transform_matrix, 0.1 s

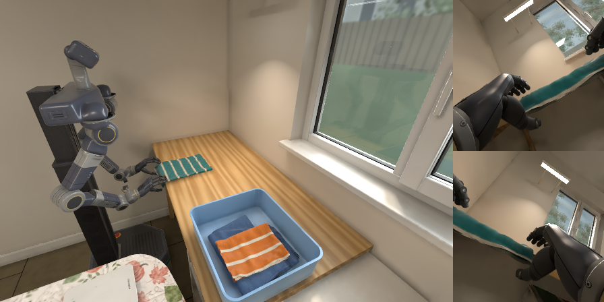R 287 -81 794, 90 17 -41, 41 0 91, 70, tips 15 4 124, 21 89 126, 4 89 125, -13 90 122, -28 91 108. L 285 118 791, 90 -17 -41, -41 0 -91, 70, tips 15 -4 124, 21 -89 125, 4 -89 125, -13 -90 121, -27 -91 108. Base. Camera 213 -1161 1542, 37 81 -46, 91 -42 0
right matrix: -0.156 0.413 0.897 0.287 0.985 -0.004 0.174 -0.081 0.076 0.911 -0.406 0.794; gripper: 0.070; thumb: 0.015 0.004 0.124; index: 0.021 0.089 0.126; middle: 0.004 0.089 0.125; ring: -0.013 0.090 0.122; little: -0.028 0.091 0.108
left matrix: -0.160 -0.411 0.897 0.285 -0.985 0.003 -0.174 0.118 0.069 -0.912 -0.405 0.791; gripper: 0.070; thumb: 0.015 -0.004 0.124; index: 0.021 -0.089 0.125; middle: 0.004 -0.089 0.125; ring: -0.013 -0.090 0.121; little: -0.027 -0.091 0.108
base: 0.000 0.000 0.000

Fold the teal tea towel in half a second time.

right matrix: -0.157 0.409 0.899 0.298 0.985 -0.003 0.173 -0.081 0.074 0.912 -0.403 0.795; gripper: 0.071
left matrix: -0.160 -0.407 0.899 0.295 -0.984 -0.001 -0.176 0.117 0.072 -0.913 -0.401 0.791; gripper: 0.071; index: 0.021 -0.090 0.125; middle: 0.004 -0.088 0.125; ring: -0.013 -0.089 0.122; little: -0.027 -0.091 0.109
